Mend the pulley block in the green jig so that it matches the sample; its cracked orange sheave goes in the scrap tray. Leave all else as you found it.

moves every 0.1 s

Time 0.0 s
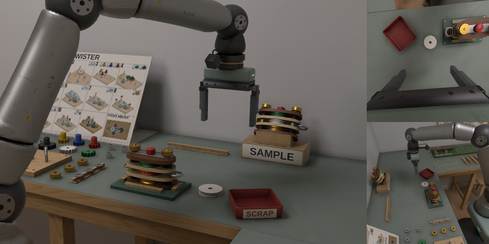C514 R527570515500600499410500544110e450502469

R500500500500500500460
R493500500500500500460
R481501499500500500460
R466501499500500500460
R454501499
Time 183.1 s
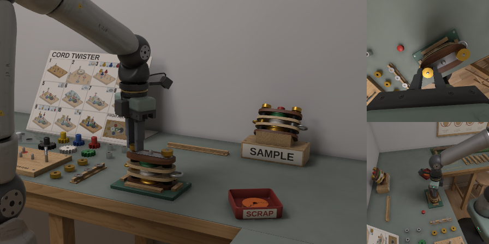C514 R472587516500600500562500421025e420492451

R500500500500513500500
R500500500500537500500
R500500500500553500500
R500500500499557500500
R500500500499558500500
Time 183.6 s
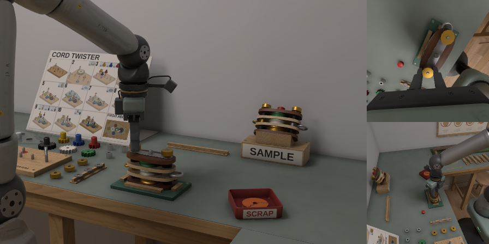C514 R472587517500600500497500400025e420492451

R500500500500558500500
R500500500500557500500
R500500500500557501500
R500500500500558501500
R500500500500558501500
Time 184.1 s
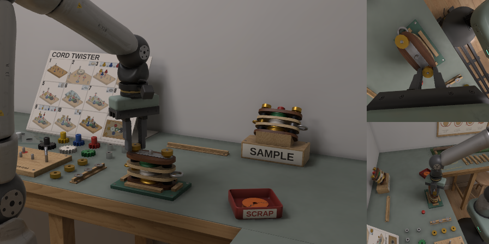C514 R472587517500600500409501458025e420492451

R500500500500558501500
R500500500500558501500
R500501500500558501500
R500501500500558501500
R500501500500558501500
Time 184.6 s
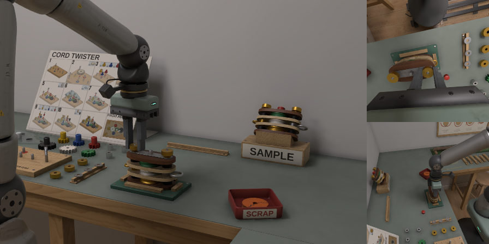C514 R472587517501600500422501562025e421492452

R500501500500558501500
R500501500501558501500
R500501500501558501500
R500501500501558501500
R500501500501558500500
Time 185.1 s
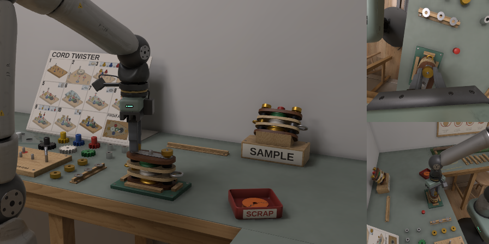C514 R472587516500600499520501598025e421492452

R500501500501558500500
R500501500500558500500
R500501500500558500500
R500501500501558500500
R500501500501558500500
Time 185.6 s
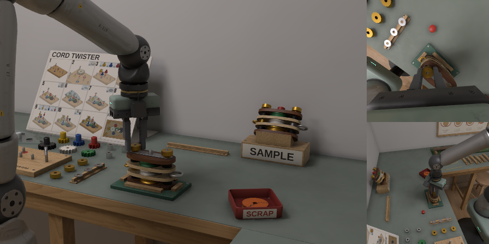C514 R472587516500600500597500526025e421492452

R500501500500558500500
R500501500500545500500
R500501500500522500500
hold
hold
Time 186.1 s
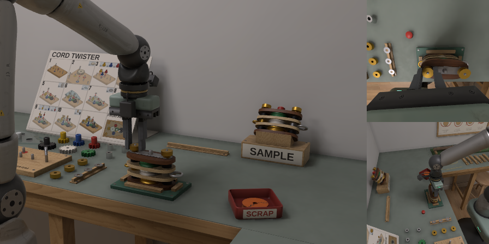C514 R472587516500600500593500464025e421492452

R500501500500500500511
hold
hold
hold
R500497500
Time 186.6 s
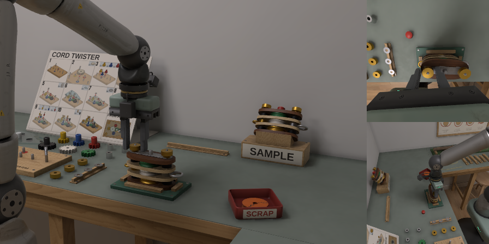C514 R472587516500600500593500464036e421492452

R500487500500499500500
R499479505500496500500
R496483523500488500500
R494494543500479500500
R492505553500473500500
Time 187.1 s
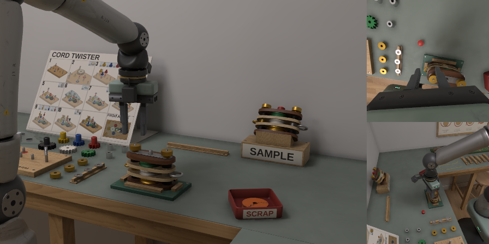C514 R470581529500600500599500487036e422492456

R492513551500471500500
R494528536500472500500e510509535
R497540518501475500500
R499536506501481500500
R501525501501488500500
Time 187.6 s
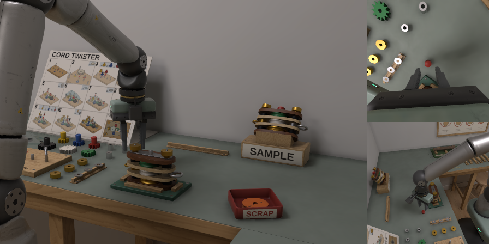C514 R468597543500600500595500531036e428497472

R500513500
R500505500500498500500
hold
hold
hold
R500508500
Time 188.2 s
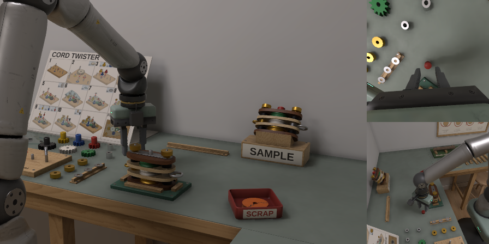C514 R468599543500600500594500535036e429497474

R500516500
R500518501
R500516500
R500514500
R500510500
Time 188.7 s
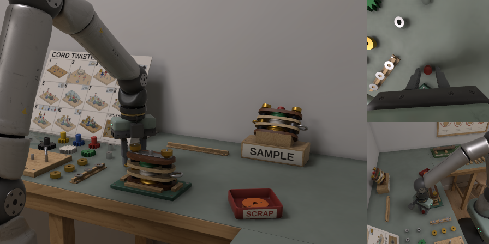C514 R468608543500600500594500535036e431499478

R500505500
hold
R500500500
hold
R500500500500500500464
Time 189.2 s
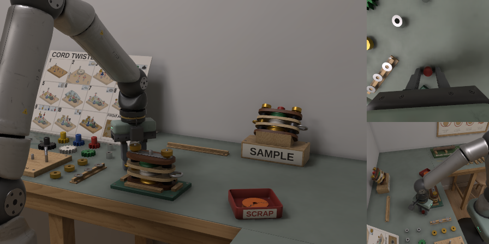C514 R468609543500600500594500535031e431499478

hold
hold
hold
R500498500
R500487500500498500500
R500473500500496500500
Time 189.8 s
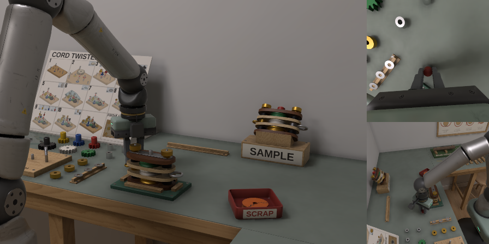C514 R468605543500600500593500537021e430499477

R500458500500490500500
R500448499500484500500
R502444493500480500500
R507448485500478500500
R514465468500478500500
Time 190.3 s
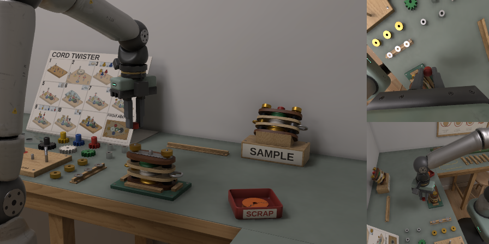C514 R470577538500600501575499566021e426494465

R520484453499479500500
R523495448499480500500
R521499451500482500500
R516500463500487500500
R510500476499491500500
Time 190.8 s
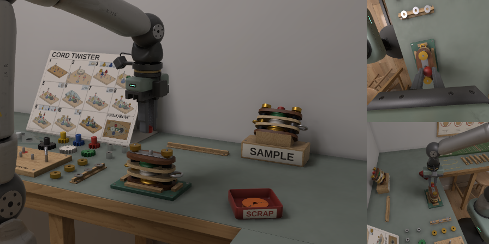C514 R481575514500600501551500586021e421492451

R505501488
R502500494500498500500
R501500498
hold
hold
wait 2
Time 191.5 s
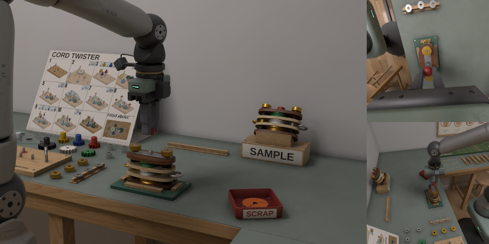C514 R481575511500600500548500588021e420492449

R501510500
R501520500500499500500
R501523501
R500520500
R500516500
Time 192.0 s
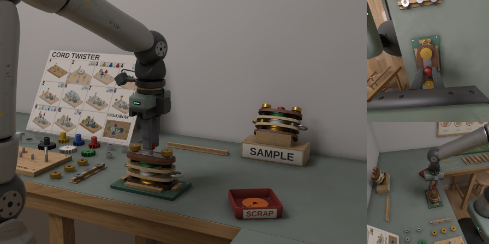C514 R482585511499600500547500588021e422492452

R500512500
hold
hold
R500502500
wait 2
R500504500
R500507500
R500509500
R500512500
